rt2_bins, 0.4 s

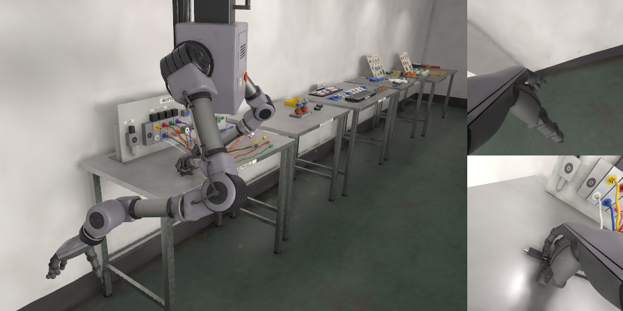R 233 -461 -3, 9 15 -98, 88 -48 0, 10, tips 16 29 108, 22 64 109, 5 44 75, -11 40 66, -27 38 60. L 311 391 64, 0 0 -100, -100 0 0, 96, tips 15 12 123, 26 -105 124, 5 -106 125, -16 -106 122, -40 -102 103. Base. Camera -229 1215 764, 12 -93 -36, -99 -14 2

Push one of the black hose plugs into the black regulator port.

0 128 128 128 128 128 128 246 128 131 128 128 123 128 128 128 128 128 128 128 128 128 128 128 128 128 128 128 128 0 128 128 128 128 128 128 128 128 128 128 128 128 128 128 128 128 128 128
